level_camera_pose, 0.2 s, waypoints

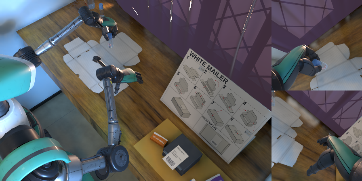R -43 1090 748, 0 100 0, 78 0 62, 96, tips 15 -12 123, 21 106 124, 4 106 125, -13 107 122, -28 104 102. L -129 1054 1014, -1 100 0, -73 -1 -68, 16, tips 15 -31 125, 21 -62 125, 3 -62 125, -12 -57 122, -28 -59 109. Base. Camera 1185, 0 84 55, 100 0 0
R489773437500600500578500562096t500500500i500500500m500500500r500500500l500500500 L468764504499600500427499432016t500500500i500500500m500500500r500500500l500500500 B500500500

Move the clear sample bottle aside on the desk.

L468764504499600500427499432002t500489497i500507498m501505498 B502509504
